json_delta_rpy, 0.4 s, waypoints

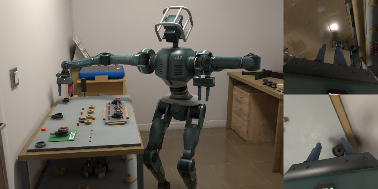R 370 -715 88, 23 10 -97, 37 -93 -1, 64. L 360 310 172, -1 -1 -100, 0 -100 1, 31. Base. Camera 1883 786 585, -84 -48 -24, -49 87 -2

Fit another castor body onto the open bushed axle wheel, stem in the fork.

{"right": {"position": {"x": -32.1, "y": -34.2, "z": -14.6}, "rotation": {"roll": -0.5, "pitch": -0.1, "yaw": 0.0}}, "left": {"position": {"x": 0.0, "y": 0.0, "z": -0.4}, "rotation": {"roll": 0.3, "pitch": -0.5, "yaw": -0.1}}, "base": {"forward": 0.0, "left": -0.1, "turn_left": 0.0}}
